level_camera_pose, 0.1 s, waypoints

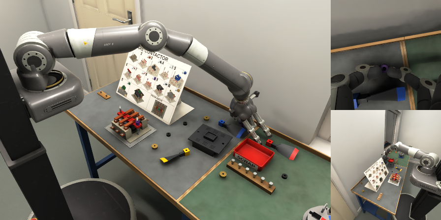R 358 813 958, 25 95 20, 54 3 -84, 9, tips 0 -20 158, 30 124 157, 0 12 160, -30 124 157. Base. Camera 831, -1 60 80, 100 1 0
R590703490525595520554503416009t500500500i500500500m500500500r500500500 B500500500

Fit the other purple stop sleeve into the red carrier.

R590703490525595520554503416000t500502499i500496504m500496498r500493506
